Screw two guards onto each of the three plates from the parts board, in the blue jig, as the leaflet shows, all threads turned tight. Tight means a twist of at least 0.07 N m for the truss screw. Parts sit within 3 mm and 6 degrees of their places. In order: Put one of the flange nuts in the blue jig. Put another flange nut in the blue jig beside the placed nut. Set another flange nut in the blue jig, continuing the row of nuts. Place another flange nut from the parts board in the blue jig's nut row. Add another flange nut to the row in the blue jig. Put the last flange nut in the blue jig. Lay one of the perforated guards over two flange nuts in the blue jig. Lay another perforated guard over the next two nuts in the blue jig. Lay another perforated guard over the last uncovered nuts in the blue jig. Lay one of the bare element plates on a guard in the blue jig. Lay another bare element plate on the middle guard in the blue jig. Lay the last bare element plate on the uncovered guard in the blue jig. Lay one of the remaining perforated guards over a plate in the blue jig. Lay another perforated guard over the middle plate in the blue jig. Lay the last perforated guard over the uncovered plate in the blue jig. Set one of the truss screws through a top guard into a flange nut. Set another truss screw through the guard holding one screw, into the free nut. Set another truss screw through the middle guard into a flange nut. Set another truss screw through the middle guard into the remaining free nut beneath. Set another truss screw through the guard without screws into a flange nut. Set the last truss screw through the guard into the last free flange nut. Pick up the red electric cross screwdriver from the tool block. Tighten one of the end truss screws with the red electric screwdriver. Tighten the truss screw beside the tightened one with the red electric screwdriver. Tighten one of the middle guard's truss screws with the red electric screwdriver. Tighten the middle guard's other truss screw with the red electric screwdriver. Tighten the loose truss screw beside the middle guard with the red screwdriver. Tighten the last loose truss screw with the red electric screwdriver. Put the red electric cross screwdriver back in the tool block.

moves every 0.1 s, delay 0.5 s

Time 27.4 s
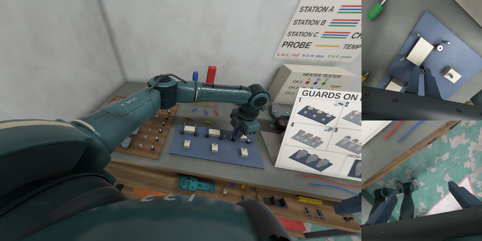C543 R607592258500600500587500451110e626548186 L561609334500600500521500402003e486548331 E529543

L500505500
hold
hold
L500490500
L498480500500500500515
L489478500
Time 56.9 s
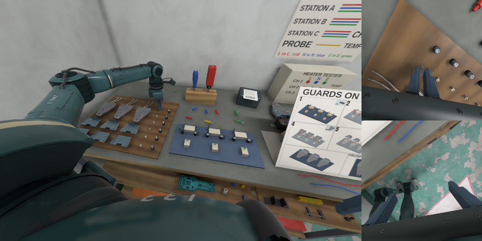C543 R607591258500600500587500451110e626547186 L472605386500600500517500401009e419545332 E529543

L531500457
L536501460499499499500e516500508
L540501465e523498511
L539502470499499499500
L527508480
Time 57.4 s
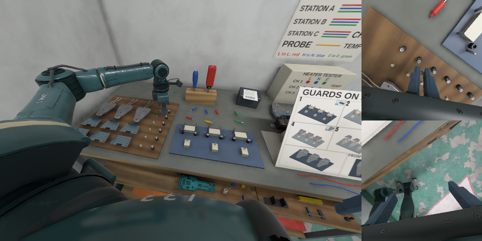C543 R607591258500600500587500451110e626547186 L484600362500600500519500402009e415543330 E529543

L515514489
L506511496500500500500
hold
L500500500
hold
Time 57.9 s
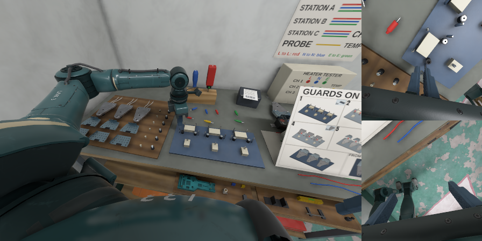C543 R607591258500600500587500451110e626547186 L501602347500600500520500402009e426543335 E529543

hold
L500501500
L501504500
L501509500
L500512500
L499509500
L500505500500500500504
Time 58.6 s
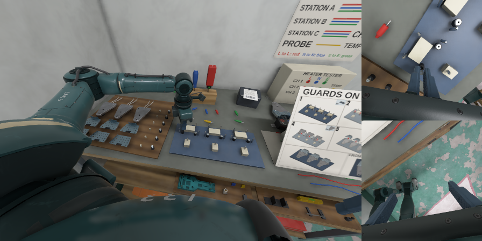C543 R607590258500600500587500451110e626547186 L503604345500600500521500402009e428545335 E529543

hold
hold
hold
L500499500
L500497500
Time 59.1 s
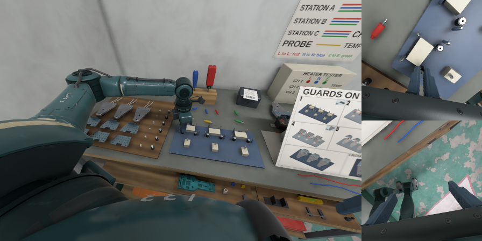C543 R607590258500600500587500451110e626547186 L503609345500600500521500402009e428546335 E529543

L500495500500500500494
L500496500
hold
hold
hold
L500504500
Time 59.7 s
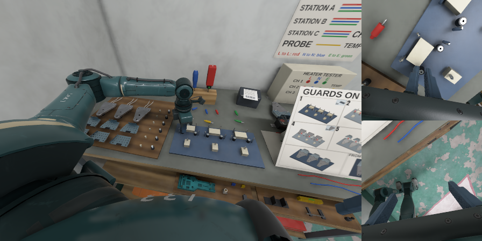C543 R607590258500600500587500451110e626547186 L503608345500600500521500402008e428546335 E529543

L500507500
L500505500
hold
hold
L500490500
L498480499500500500540
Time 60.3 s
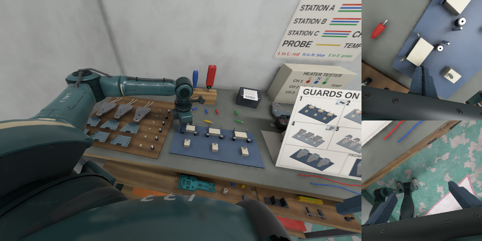C543 R607590258500600500587500451110e626547186 L503609345500600500521500402004e428547335 E529543

L491478498500502500540
L480483496500504500540
L467490493500506500540
L457497491500508500533
L452500491500508500500
L452501491500508501500
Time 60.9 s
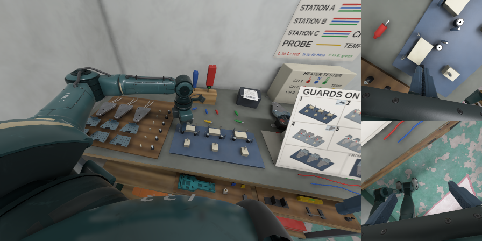C543 R607591258500600500587500451110e626547186 L502604345500600500520500402008e426544335 E529543

L452501490500509501500
L452500490500509501500
L452500490499509501500
L452500491499509500500
L452500491500509500500
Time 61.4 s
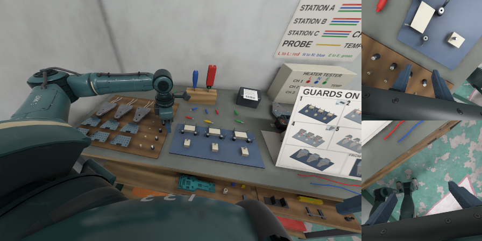C543 R607590258500600500587500451110e627547186 L478600341501600500505500400054e404543323 E529543

L453501491500508501500
L456504491500508501500
Re500500499 L462508493500508501500e485499463
L476513496
L489516498
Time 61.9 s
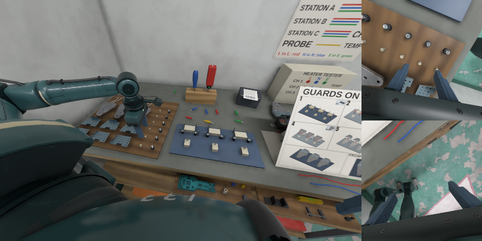C543 R607591258500600500587500451110e626547186 L454600336501600500489500401054e384541300 E529543

L496511499
L499504500
hold
hold
L501504500
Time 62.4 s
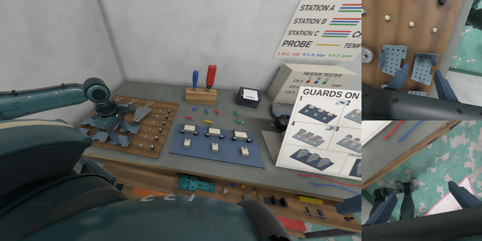C543 R607590258500600500587500451110e627547186 L435604333500600500478500403054e378539284 E529543

L502507500
L501508500
L500507500
hold
L500501500
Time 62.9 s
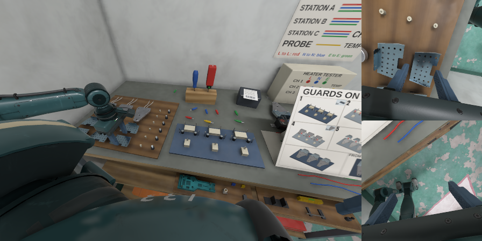C543 R607590258500600500587500451110e626547186 L434607332500600500478500402054e378539285 E529543

L500500500500500500483
hold
hold
hold
hold
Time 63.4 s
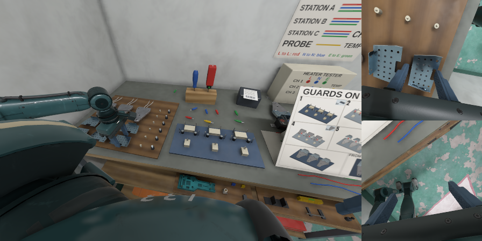C543 R607590258500600500587500451110e626547186 L435610332500600500478500402054e378539285 E529543

L500500500500500500494
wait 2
L500487500
L502475500
L510474501
L521480502
L536489502
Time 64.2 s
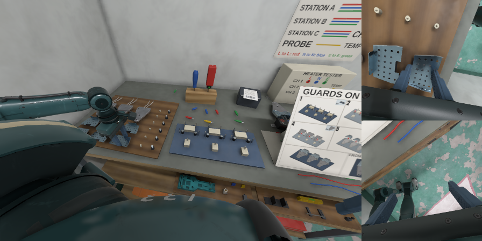C543 R607590258500600500587500451110e626547186 L435610332500600500478500402042e378539285 E529543

L547497502
L552500503
L552500503500499499500
L552500503e534502546
L552500503e539500543
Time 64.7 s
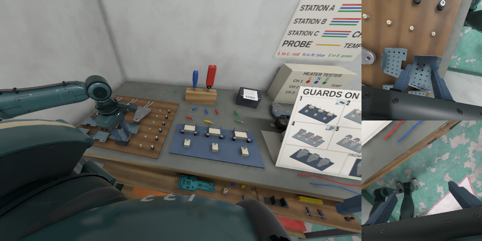C543 R607590258500600500587500451110e627547186 L441599333500600500478500402042e381540293 E529543

L552500503e543501539
L552500502e545502535
L552500502e549500531
L552500502
L552499503501499500500
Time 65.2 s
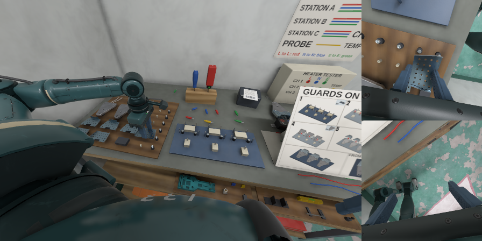C543 R607591258500600500587500451110e627547186 L470599334500600500479500402042e399542318 E529543

L551499503
L551500503
L551500503500500499500
L551500503
L552500503
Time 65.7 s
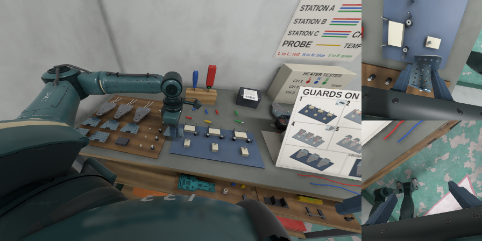C543 R607591258500600500587500451110e626547186 L499599335499600500479500402042e427543335 E529543

L552499503501499499500e549496498
L552499503
L551499504
L551500504
L551500503
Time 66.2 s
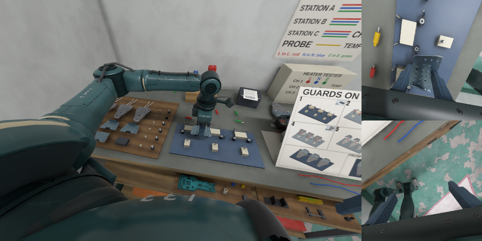C543 R607591258500600500587500451110e626547186 L528599336499600500480500402042e456544339 E529543

L548501503
L534506503501499500500
L518510503
L507508502
hold
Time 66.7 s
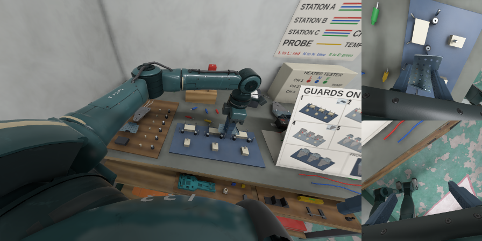C543 R607589258500600500587500451110e627547186 L556598338499600500481500402042e485542332 E529543

hold
hold
hold
hold
L500500501
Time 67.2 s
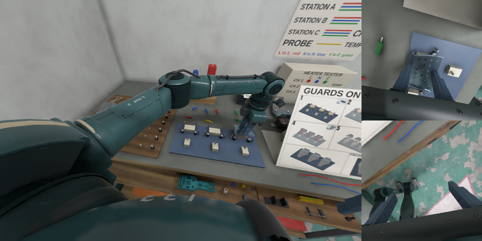C543 R607590258500600500587500451110e627547186 L570601338499600501482501402042e496544325 E529543

hold
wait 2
L500501500
L500504500
L500512500
L500518500
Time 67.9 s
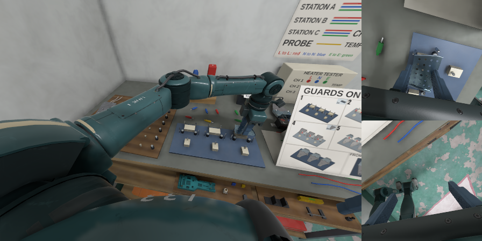C543 R607590258500600500587500451110e627547186 L570601338499600501482501402042e496544326 E529543

L500518500
L500513500
L500507500
hold
hold
hold
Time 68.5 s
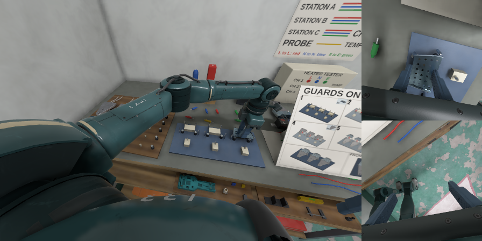C543 R607590258500600500587500451110e626547186 L570608338499600501482500402042e496548325 E529543

L500501500500501500512
hold
hold
hold
L500498500
L500492500
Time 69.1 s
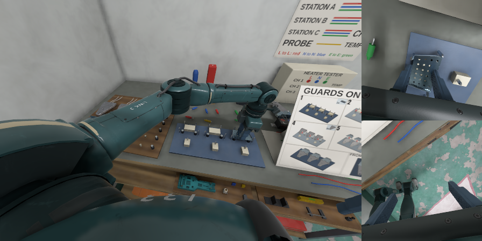C543 R607590258500600500587500451110e627547186 L570610338499600500481500402044e496549325 E529543

L499484500
L492478500
L481476500
L465484500e462490521
L452495499e449496523
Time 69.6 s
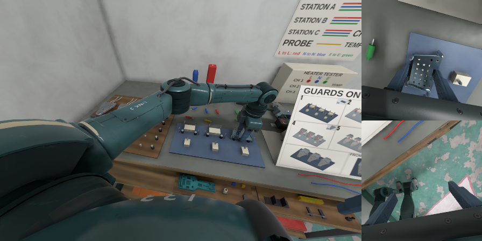C543 R607590258500600500587500451110e627547186 L570608338499600501481500402054e496548325 E529543

Re500500499 L446500499499500500500e445499521
L446501500
L445501500
L445500499
L445501499
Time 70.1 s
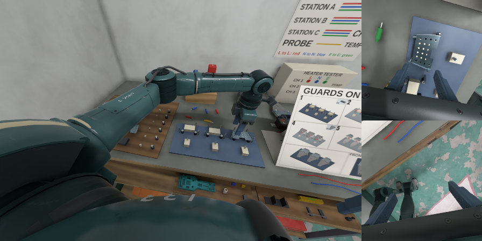C543 R607590258500600500587500451110e626547186 L555600338500600501481501402054e480544334 E529543

L446501500499501500500
L446501500
L445501499e448496489
L445501499
L445501500499501501500
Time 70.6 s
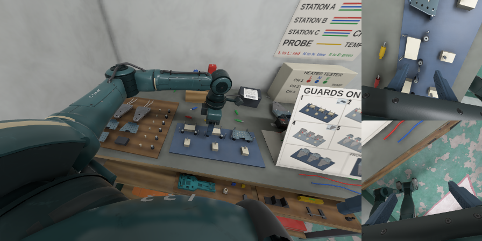C543 R607590258500600500587500451110e627547186 L522599339500600501481501402054e449544339 E529543

L446501500
L446501500
L445500499
L445500499
L446500500500501501500
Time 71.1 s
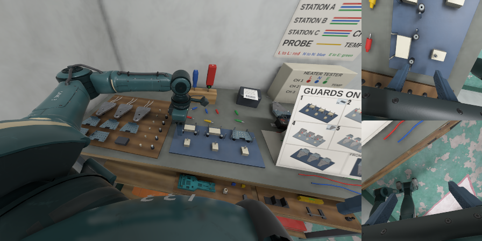C543 R607590258500600500587500451110e627547186 L494599339500600500479501402054e419543332 E529543

L447500500
L446501500
L446501500
L445500500e476498456
L445500500
